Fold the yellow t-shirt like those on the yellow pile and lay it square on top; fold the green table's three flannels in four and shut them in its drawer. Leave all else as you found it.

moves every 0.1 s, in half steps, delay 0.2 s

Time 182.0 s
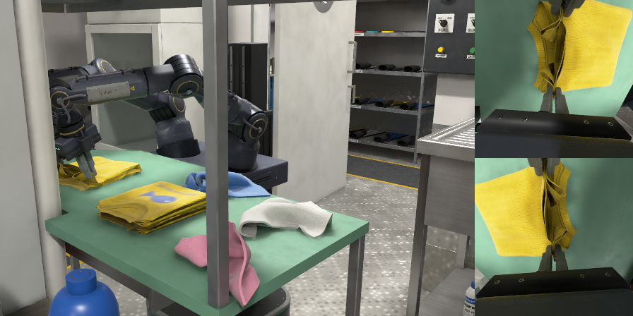C515 R374598573514597520444525421006e389540636 L403598553519594527554467577005e463534570

L501500502
hold
hold
hold
hold
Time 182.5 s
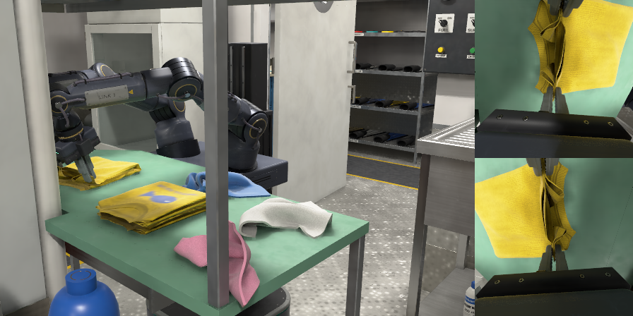C515 R374599572515597521444525421006e390543635 L402599553520594528554466577005e462535569

R502500504
hold
R500498504
hold
R502498504
hold
R501498502498500501514 L500498500500500500515
R500500500496500502500 L500498500496500502500
R499500498495500504527 L499500498493502503528
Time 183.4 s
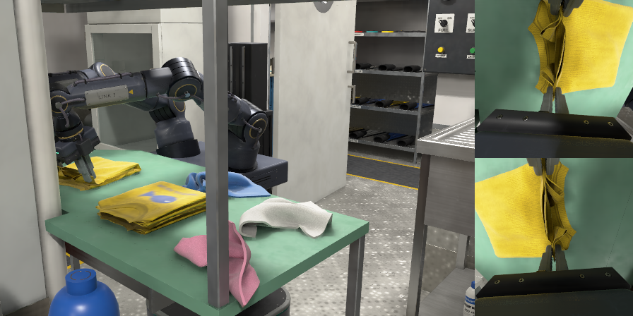C515 R374599572515597521444525421006e389542635 L402599553520594528554466577005e462535569

R498498496492500506500 L498498496490502507500
R496498495490500507500 L496498495489500509500
R495498493489500509500 L495498493485500511500
R494498492487500510500 L494498492483500512500
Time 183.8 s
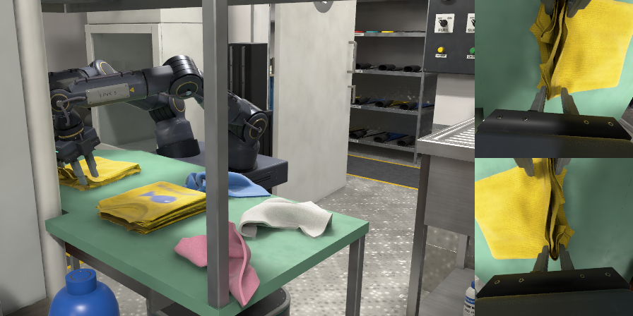C515 R373599571512598516443520420033e388539638 L402599552516596522556473578033e464532570

R493496488486500508500 L492498491483500512500
R490496487486500508500 L490496487485500511500
R488496483487500510500 L489496485485500511500
R486494482487500510500 L488496483483500512500
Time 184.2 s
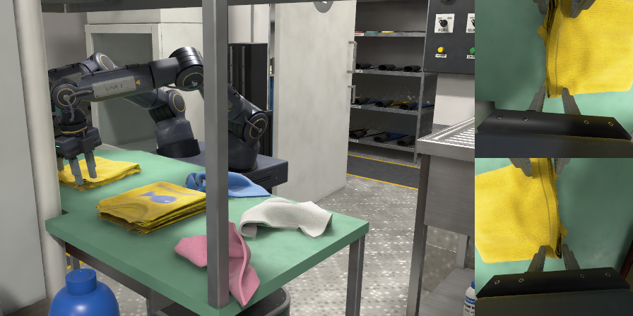C515 R372599568505600507442508419033e388534641 L400599550508599510558487581033e468527571

R488494481486500508500 L486496482483500512500
R490486487488500507500 L488488483485500511500
R492474492490500507500 L490478487487500510500
R498466494493500505500 L494468492490500507500
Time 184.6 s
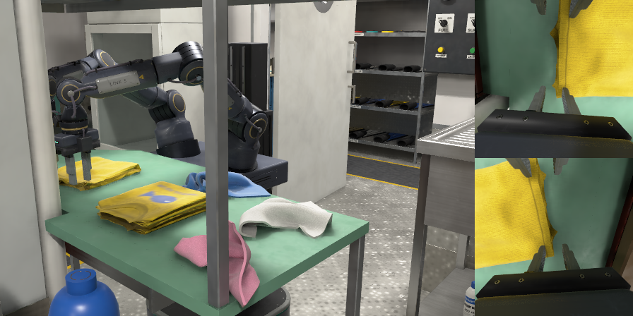C515 R369598564498600497442496419033e388532643 L397599545500600499558501581033e470524572

R499464498495500504500 L497462497493500505500
R500468500 L499464498
R499474503498500501500 L501470502498500501500
R501484502 L501480502
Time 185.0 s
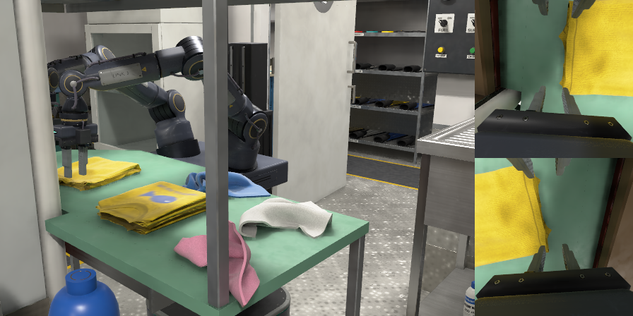C515 R368592563495600493442491419033e389529644 L396593544495600493558509581033e472521573

hold
hold
hold
E508501
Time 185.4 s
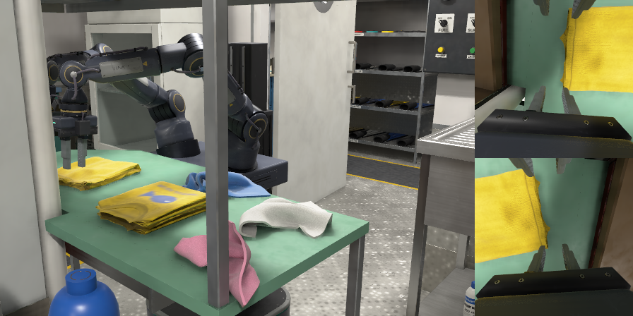C515 R368589563494600492442490419033e389528644 L395589543495600492558510581033e472520574

E528503
E559506
E591509
E620513
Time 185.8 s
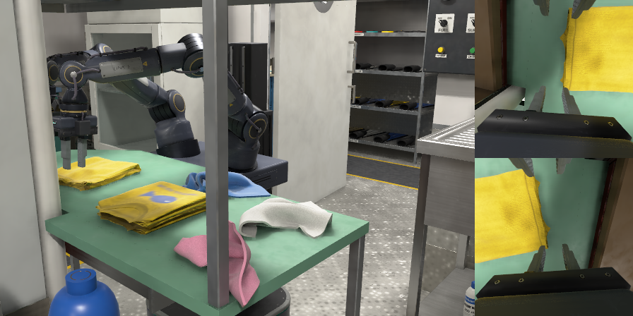C515 R368589563494600492442490419033e389528644 L395589543495600492558510581033e472520574

R500498502 E637515
E644515
E637514
E621513
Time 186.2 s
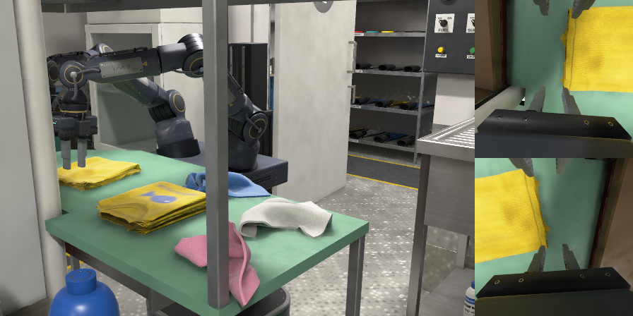C515 R368589563494600492442490419033e389528644 L396589543495600492558510581033e472520574

E594510
E558506
hold
hold
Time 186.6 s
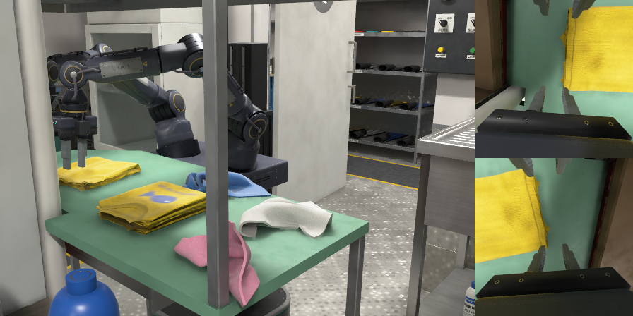C515 R368589563494600492442490419033e389528644 L396589543495600492558510581033e472520574

hold
hold
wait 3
E494500
E479500
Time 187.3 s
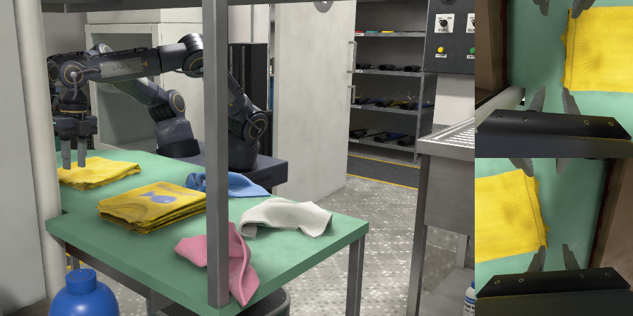C515 R368589563494600492442490419033e389528644 L396589543495600492558510581033e472520574

E459500
E437500
E414500
E393500
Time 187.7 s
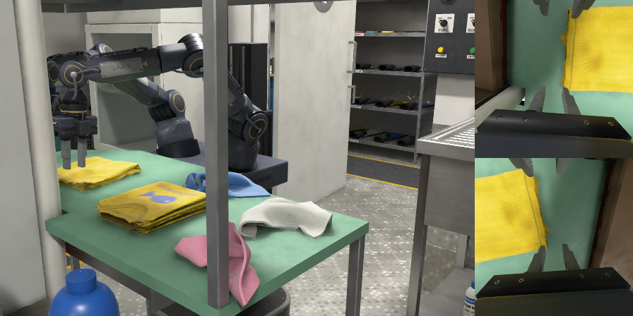C515 R368589563494600492442490419033e389528644 L396589543495600492558510581033e472520574

E374500
E357500
E343500
E332500
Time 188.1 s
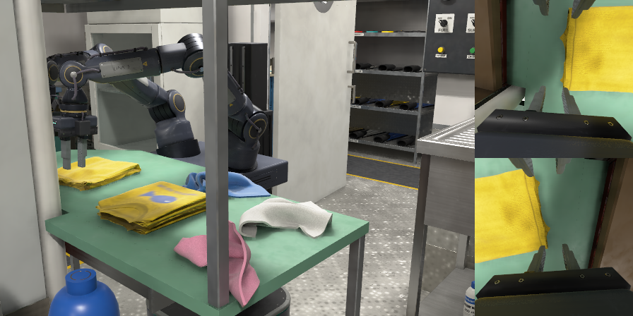C515 R368589563494600492442490419033e389528644 L396589543495600492558510581033e472520574

E323500
E317500
E315500
E318500
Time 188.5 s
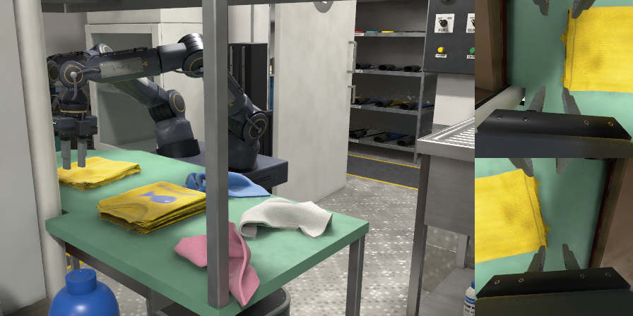C515 R368589563494600492442490419033e389528644 L395589543495600492558510581033e472520574

E323500
E332500
E345500
E360500
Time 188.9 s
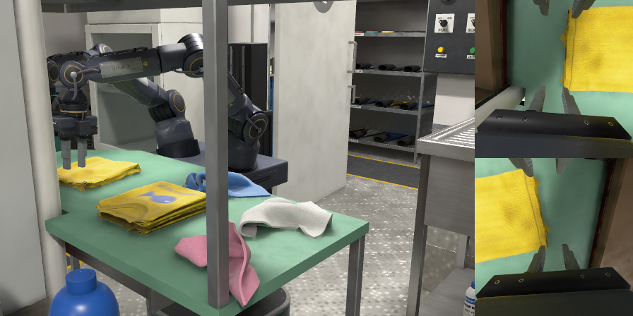C515 R368589563494600492442490419033e389528644 L395589543495600492558510581033e472520574

E377500
E396500
E417500
E440500
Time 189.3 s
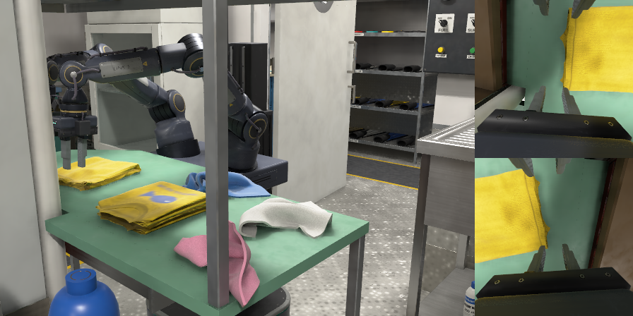C515 R368589563494600492442490419033e389528644 L395589543495600492558510581033e472520574

E464500
hold
hold
hold
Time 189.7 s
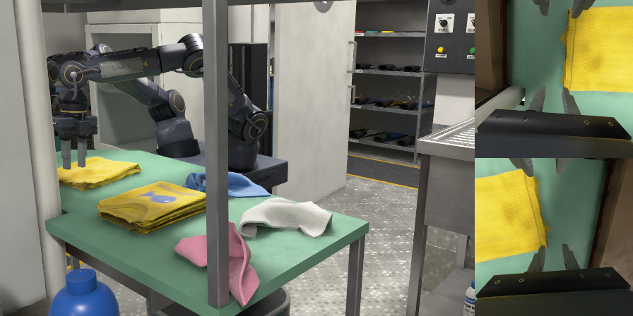C515 R368589563494600492442490419033e389528644 L395589543495600492558510581033e472520574

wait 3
E501500
E511500
E531499
E560498
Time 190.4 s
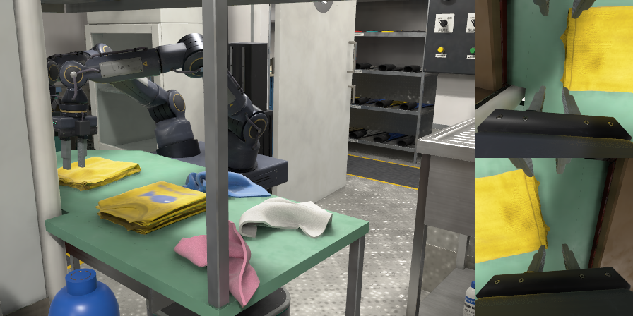C515 R368589563494600492442490419033e389528644 L395589543495600492558510581033e472520574

E591496
E619495
E639494
E654493
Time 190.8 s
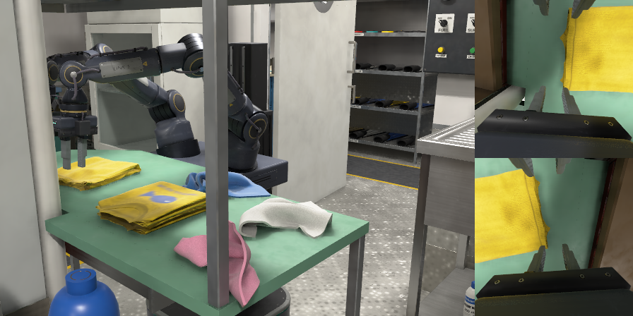C515 R368589563494600492442490419033e389528644 L395589543495600492558510581033e472520574

E659493
E656493
E646494
E629494
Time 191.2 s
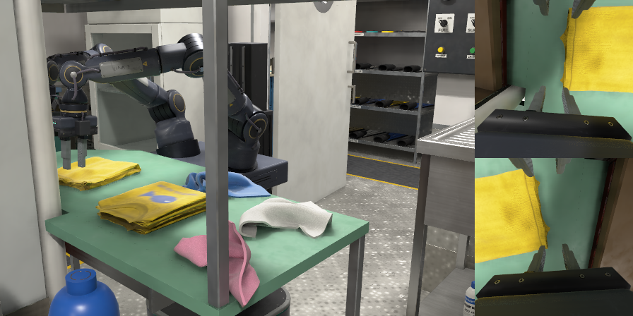C515 R368589563494600492442490419033e389528644 L395589543495600492558510581033e472520574

E604495
E573497
hold
hold
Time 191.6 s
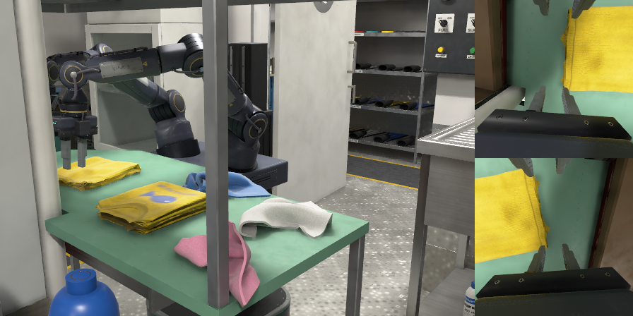C515 R368589563494600492442490419033e389528644 L395589543495600492558510581033e472520574

hold
hold
hold
hold
hold
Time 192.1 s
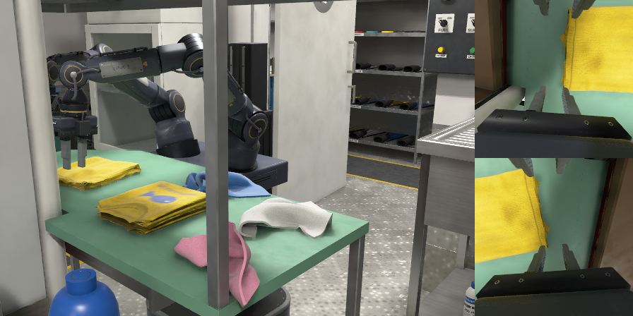C515 R368589563494600492442490419033e389528644 L395589543495600492558510581033e472520574

R500498510 L502498506500504500503
R498498520 L503498510500508500506
R494496528502502499500 L504498512502512499500e504506492
R492496535 L505500516502516499510
R491494543502502499500 L505500519503518498500
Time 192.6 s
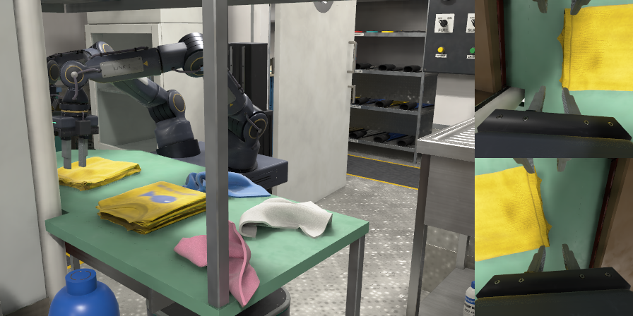C515 R367589565494600492442490419033e388527646 L396589545495600492561509579033e473520574

R490494549503502498500 L506498523503522498506
R488494556503502498500 L507498525502526496500
R487494558503502498500 L510500525503528495507
R484492564503504498500 L509500528505530496500
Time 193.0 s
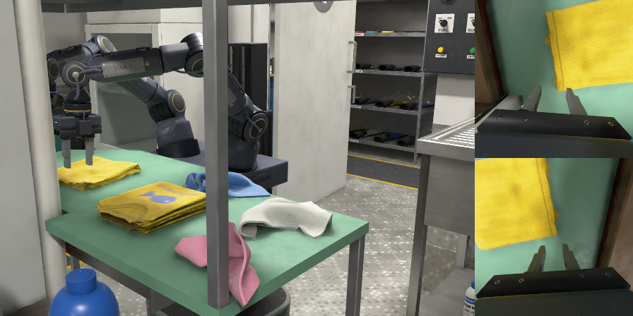C515 R364588576496600494441493420033e385520656 L397589549496600495575506566049e474520574

R485494565505504496500 L508500529505530496506
R486494570505502496500e484482551 L509500531505532496500
R485494568505502496500 L506500531503532498506
R485492568503504498500 L502500529502532499500
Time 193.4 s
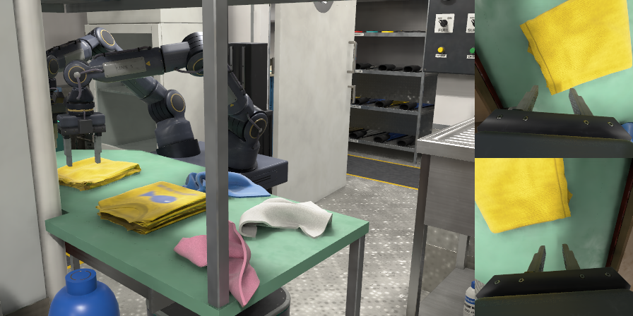C515 R361587588498600497439496421033e383516664 L399589554498600499587502550062e475519573

R489492567503504498503 L501500527500532500505
R495492568 L499500528500532500500
R504492566503502500504 L500502526500532500506
R509492567503504500500 L499502528500532500500
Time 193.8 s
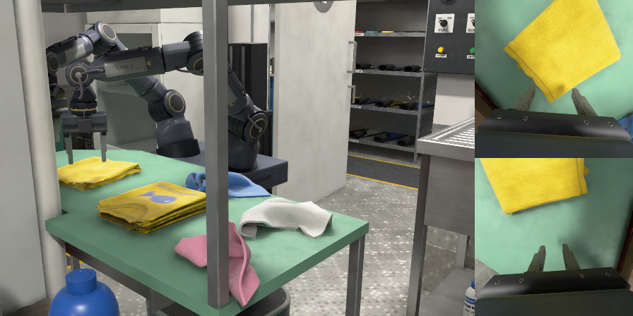C515 R359585605500600499437499422033e382510679 L399589561499600500597501524073e476519574

R512492567502504499506 L499502528500532500506
R512492567 L499500528500532500500
R512492567500502500500 L498502527500532500506
R512492567500504500500 L500502526500532500500
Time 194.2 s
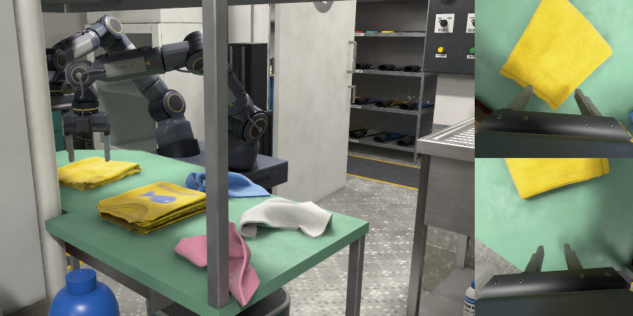C515 R361584620500600500435500424040e386504691 L399590567500600500600500499085e476518574

R513492568500504500505 L501502527500532500505
R513492568500504500500 L499500528500532500500
R513492568 L499500528500532500505
R512492564502502499500 L500502526500530500500
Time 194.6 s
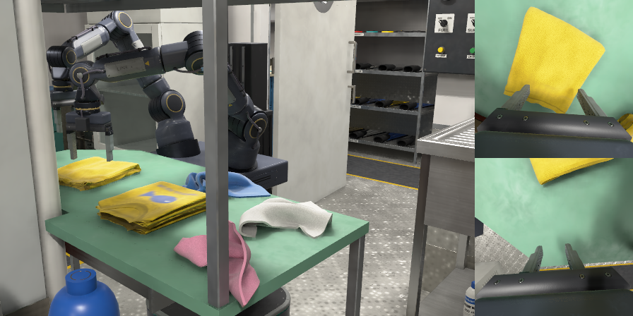C515 R363582634499600499433499426045e394499703 L398591573500600500597500475096e476519574

R511494560502504499503 L499502524500530500504
R512494554 L500506520501526502500
R510494548500502500500 L501512517501520502500
R509494541 L501522512500512500500e495514491
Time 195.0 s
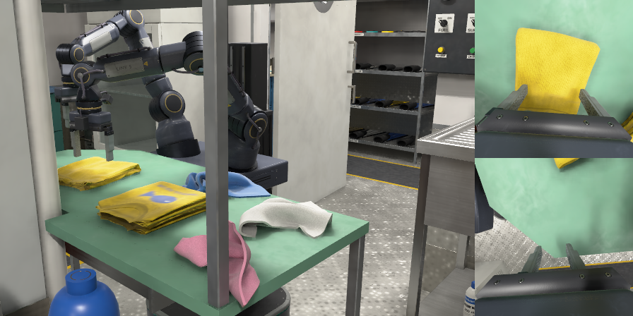C515 R365581646500600499431500427048e400497710 L398591578500600500590500456105e475519574

R507496535 L502530506
R505496526501502502500 L501530502500502500500
R505496522501502502503 L501524502
L503514500
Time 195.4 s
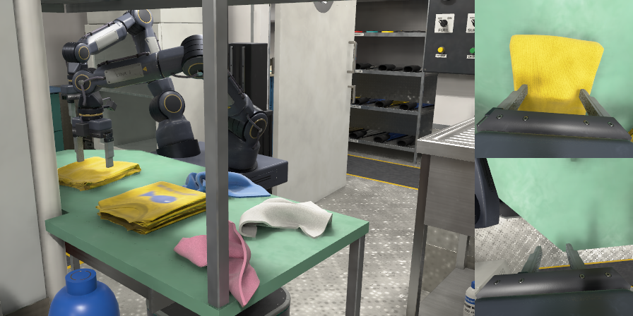C515 R367581654500600499431499428048e407495716 L398597580500600501586500449105e474521573

L503506500
hold
hold
hold
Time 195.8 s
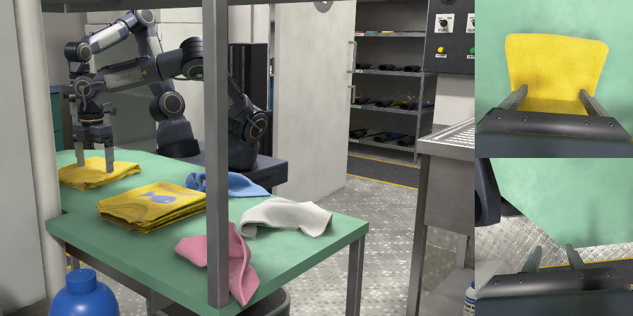C515 R367580656499600500430499428051e409495718 L398600580500600501586500448105e474522572

hold
hold
hold
R503498500
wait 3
L501504502
L501510502
hold
hold
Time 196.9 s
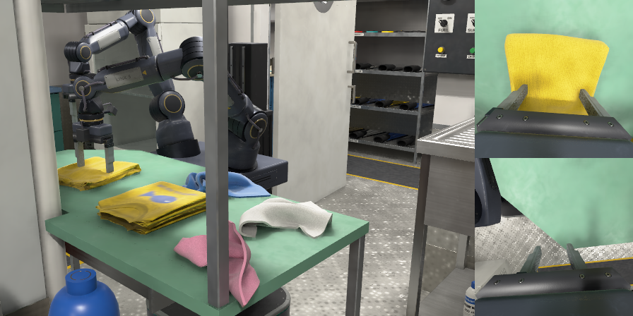C515 R367580656499600500430499428051e409495718 L398601580500600501586500448105e473523572

hold
L503500500
hold
L502500499
L502502499
hold
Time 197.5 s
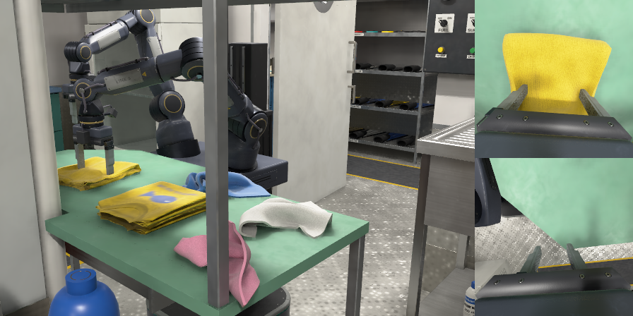C515 R367580656499600500430499428051e409495718 L398601580500600501586500448105e473523572

hold
L501500502
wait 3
L503500500500496500500
L503500500500492500500
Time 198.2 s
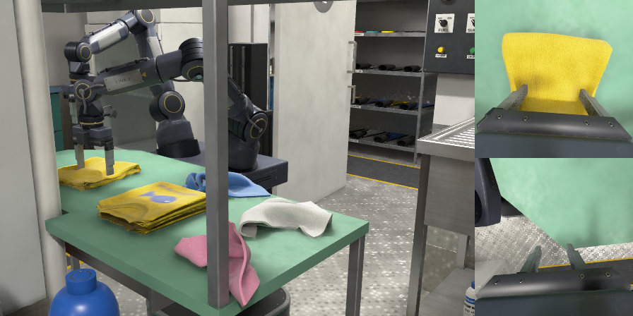C515 R367580656499600500430499428051e409495718 L398602580500600501586500448105e473523571

L504500502498486501500
L504500502498480501500
L505500503500476500500
L507500505500472500500
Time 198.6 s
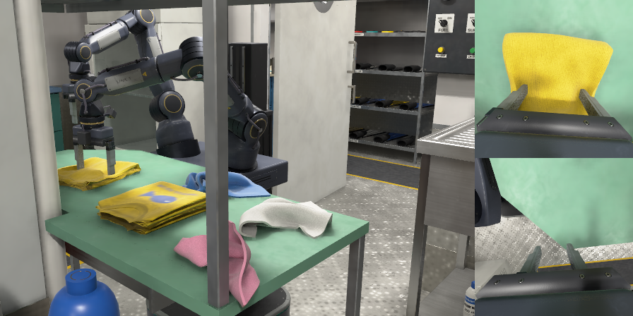C515 R367580656499600500430499428051e409495718 L398602580499600500589501455105e473522572

L508500507500468500500
L509500505500466500500
L512500506500464500500
L512500509500466500500
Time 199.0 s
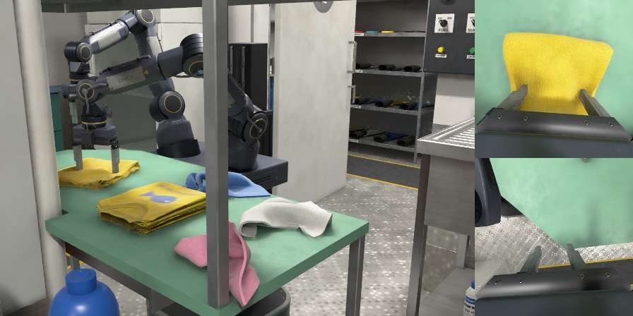C515 R367580656499600500430499428051e409495718 L399602581499600500597501476105e474520573

L512502509500466500500
L513500507500464500500
L515500509502464499500
L515500509502464499500
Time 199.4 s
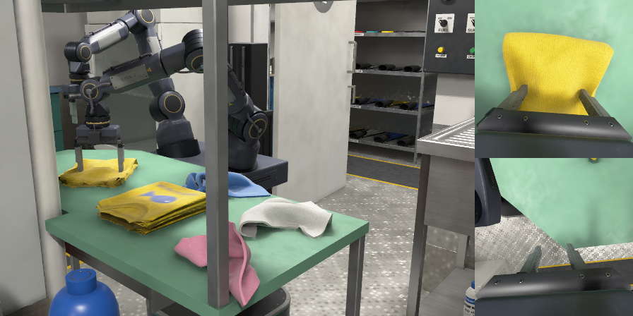C515 R367580656499600500430499428051e409495718 L401602582499600500600501503105e475518575

L515500509500466500500
L516500510499466498500
L517500512499466498500
L517500512500464500500
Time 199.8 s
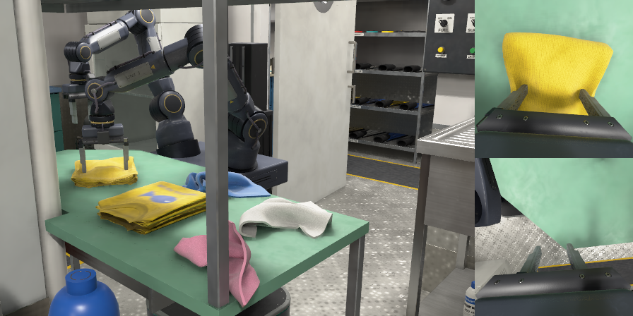C515 R367580656499600500430499428051e409495718 L404602584499600500595501530105e477515577

L517502512500464500500
L518500514500464500500
L520500512500464500500
L520500512502466499500
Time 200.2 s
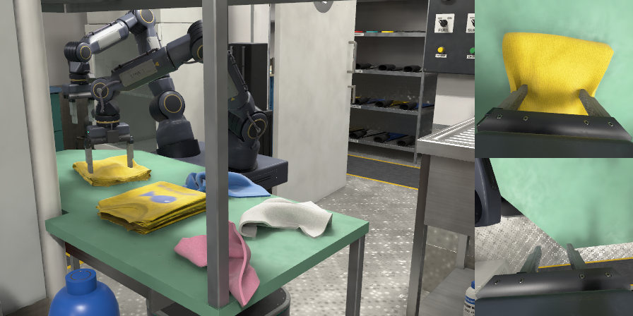C515 R367580656499600500430499428051e409495718 L407602587499600499584501555105e479511580

L517500512500466500500
L518502514500464500500
L521500514500466500500
L521500514500466500500
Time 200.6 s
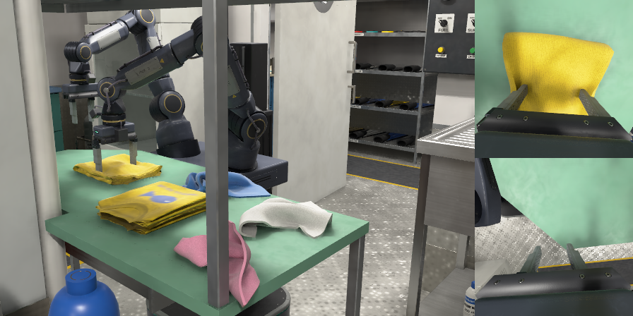C515 R367580656499600500430499428051e409495718 L412602589499600499563501577105e481507584

L521500514502466499500
L522500515502464499500
L522502515500464500500
L522500515500464500500
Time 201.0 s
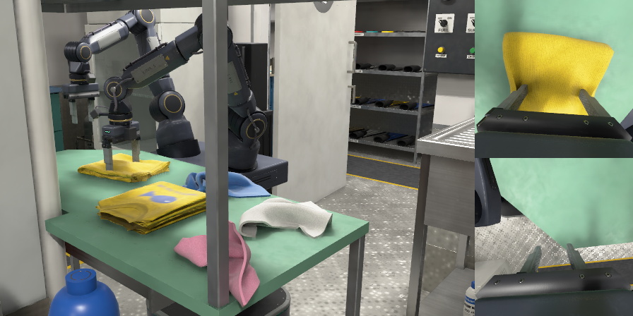C515 R367580656499600500430499428051e409495718 L416602592500600500541501591105e484505587

L522500515500464500500
L522500515500466500500
L524500517502464499500
L524502517502466499500
